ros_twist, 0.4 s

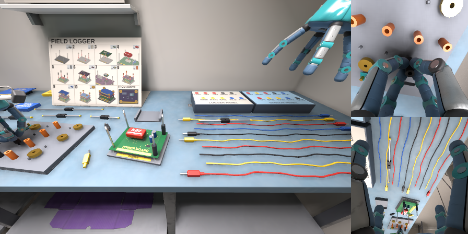R 467 -302 206, -4 18 -98, -83 54 13, 126, tips 0 -73 123, 72 0 123, 0 72 123, -72 0 123. L 395 444 50, -1 0 -100, -58 -81 0, 7, tips 0 10 123, 10 0 123, 0 -10 124, -10 0 124. Base. Head 0 34. Camera 165 0 268, 82 0 -57, 0 -100 0

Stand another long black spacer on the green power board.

right_twist: {linear: {x: 0.000, y: 0.000, z: 0.000}, angular: {x: 0.00, y: 0.00, z: 0.00}}
right_gripper: {position: 0.126}
right_thumb: {thumb_x: 0.000, thumb_y: 0.000, thumb_z: 0.000}
right_index: {index_x: 0.000, index_y: 0.000, index_z: 0.000}
right_middle: {middle_x: 0.000, middle_y: 0.000, middle_z: 0.000}
right_ring: {ring_x: 0.000, ring_y: 0.000, ring_z: 0.000}
left_twist: {linear: {x: 0.009, y: -0.045, z: 0.186}, angular: {x: 0.00, y: 0.00, z: 0.07}}
left_gripper: {position: 0.000}
left_thumb: {thumb_x: 0.000, thumb_y: 0.000, thumb_z: 0.000}
left_index: {index_x: 0.000, index_y: 0.000, index_z: 0.000}
left_middle: {middle_x: 0.000, middle_y: 0.000, middle_z: 0.000}
left_ring: {ring_x: 0.000, ring_y: 0.000, ring_z: 0.000}
cmd_vel: {linear: {x: 0.000, y: 0.000}, angular: {z: 0.000}}
head: {pan: 0.00, tilt: 0.00}
